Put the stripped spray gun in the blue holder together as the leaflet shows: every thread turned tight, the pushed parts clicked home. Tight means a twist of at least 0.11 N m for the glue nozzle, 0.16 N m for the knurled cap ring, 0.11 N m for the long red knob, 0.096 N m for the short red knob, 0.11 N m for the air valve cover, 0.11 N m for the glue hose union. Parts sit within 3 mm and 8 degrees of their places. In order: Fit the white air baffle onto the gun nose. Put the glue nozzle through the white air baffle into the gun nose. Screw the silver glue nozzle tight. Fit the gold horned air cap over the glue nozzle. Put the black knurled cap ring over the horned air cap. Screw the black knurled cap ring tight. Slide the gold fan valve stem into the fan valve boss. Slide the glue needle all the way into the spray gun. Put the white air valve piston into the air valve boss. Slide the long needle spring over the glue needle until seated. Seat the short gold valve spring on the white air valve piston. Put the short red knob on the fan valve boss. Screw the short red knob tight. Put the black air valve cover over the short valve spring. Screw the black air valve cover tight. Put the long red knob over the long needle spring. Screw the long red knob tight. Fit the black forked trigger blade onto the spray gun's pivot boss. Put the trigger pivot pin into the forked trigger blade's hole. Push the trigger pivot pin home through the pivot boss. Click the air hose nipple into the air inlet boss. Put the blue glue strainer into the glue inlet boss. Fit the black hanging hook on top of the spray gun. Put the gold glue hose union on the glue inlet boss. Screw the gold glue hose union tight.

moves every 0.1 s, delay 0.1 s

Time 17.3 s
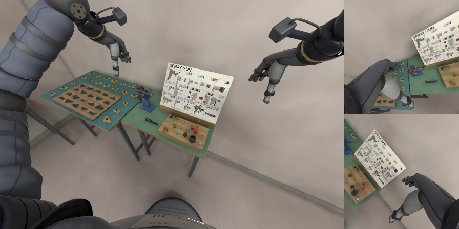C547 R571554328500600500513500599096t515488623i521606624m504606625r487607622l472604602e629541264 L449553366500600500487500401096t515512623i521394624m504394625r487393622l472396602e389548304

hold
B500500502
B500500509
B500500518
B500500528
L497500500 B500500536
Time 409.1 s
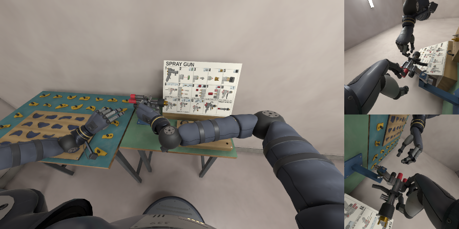C547 R478590345505515599400495506007t518531608i518563608m506543573r490540565l479539559e579574304 L435601344549525583438578513030t515475625i524430625m506431626r490460566l479460559e363556258

R543520496503497501500m500501502r500500502e547507480 L501499500
R546521499502497500500r500500501
R546520500502497500500
R547519500501498500500
R547519501501498500500e542500466 L500500500
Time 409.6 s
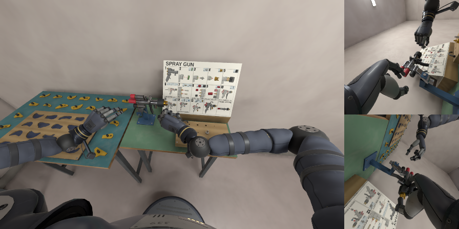C547 R499600343500511599400494500009t518530607i518564608m506544574r490540566l479539560e600578292 L434601344549525583439578513030t515475625i524430625m506431626r490460566l479460559e363556257

R547518502500498500500e539496465
R548517502500498499500e537496462
R548517501499498499500e533497460
R547517500e528497461
R546517499499499499500e524496462
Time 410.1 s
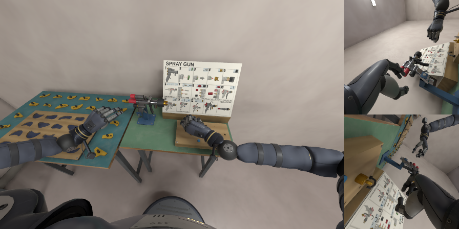C547 R528610344496511599400495496009t518530607i518564608m506544574r490540566l479539560e623576268 L434601344549525583439578513030t515475625i524430625m506431626r490460566l479460559e363556258

R542517499498498498500e519496466
R538517499497498498500e515495471
R532517498496499498500
R525517499496499498500
R515517499496499498500
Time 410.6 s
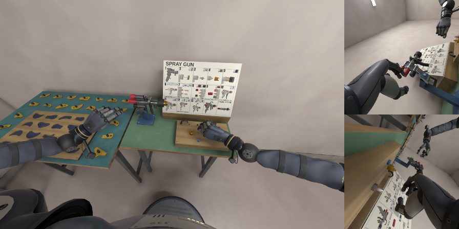C547 R546619342493517598400498494009t518530607i518564608m506544574r490540566l479539560e630574255 L434601344549525583439578513030t515475625i524430625m506431626r490460566l479460559e363556258

R508516500497499498500
R504512500
R500508500
R500505500
hold
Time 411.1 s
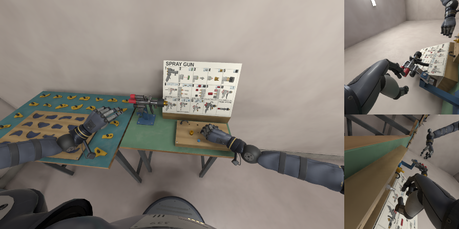C547 R549626342493520598400500492009t518530607i518564608m506544574r490540566l479539560e630575253 L434601344549525583439578512030t515475625i524430625m506431626r490460566l479460559e363556258

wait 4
R499500501
hold
hold
hold
R500506499499500500500
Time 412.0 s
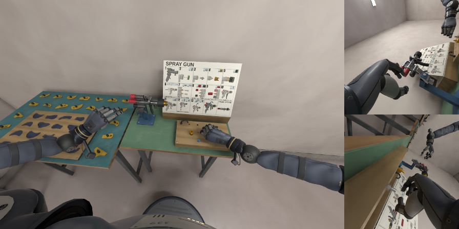C547 R549626343493520598400500492009t518530607i518564608m506544574r490540566l479539560e630575254 L434601344549525583439578512030t515475625i524430625m506431626r490460566l479460559e363556257

R499512499
R499514500
R500514500t500504500i501495500
R500511500t500505500
R500507500i501494500
